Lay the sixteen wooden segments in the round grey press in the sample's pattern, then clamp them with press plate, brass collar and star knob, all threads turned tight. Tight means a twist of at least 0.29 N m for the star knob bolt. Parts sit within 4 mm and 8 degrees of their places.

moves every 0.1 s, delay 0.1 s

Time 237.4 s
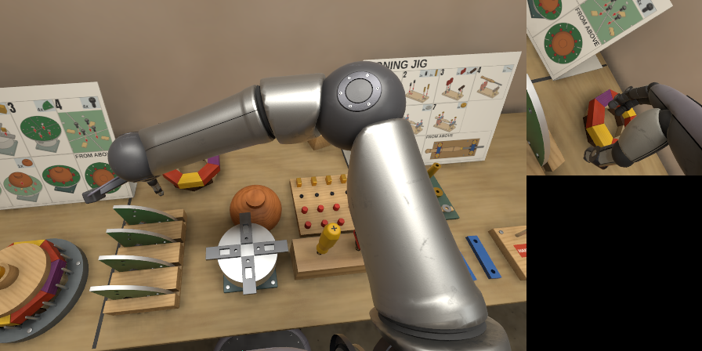C554 R443610326498600501459499591056t513505604i520573605m505574605r492533556e526542302 E494554

hold
hold
hold
R513494508
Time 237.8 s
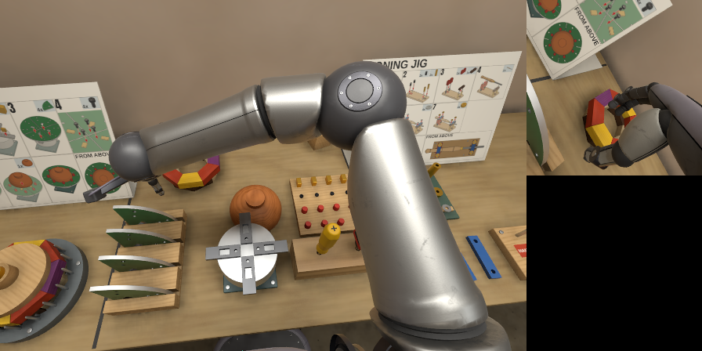C554 R443610326498600501459499591056t513505604i520573605m505574605r492533556e526542302 E494554

R528489517
R546486528
R556488534e552497502
R561491538500501499500e556501500
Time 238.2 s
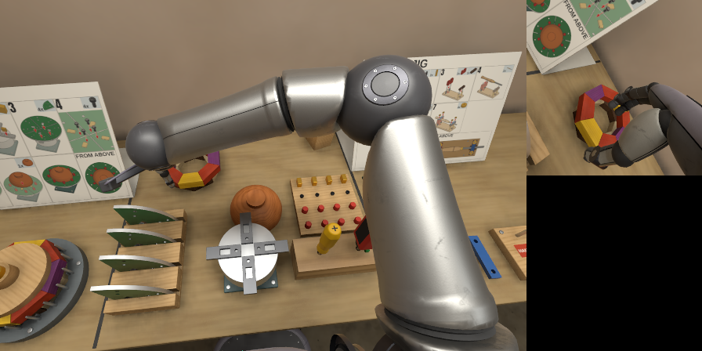C554 R451608331498600501459499591056t513505604i520573605m505574605r492533556e534540303 E494554

R563494539e555505498
R563496538e553507495
R563496538e550509493
R563497538
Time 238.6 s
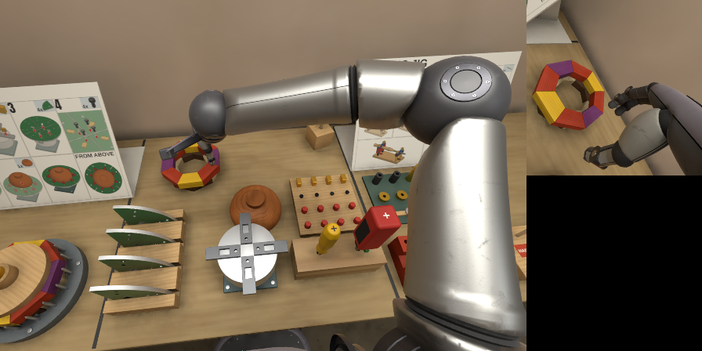C554 R472605345499600501460499592056t513505604i520573605m505574605r492533556e552541302 E494554

R563498539500501500500
R563498539
R563499539500501499500e532514491
R562500539500501499500e528516492
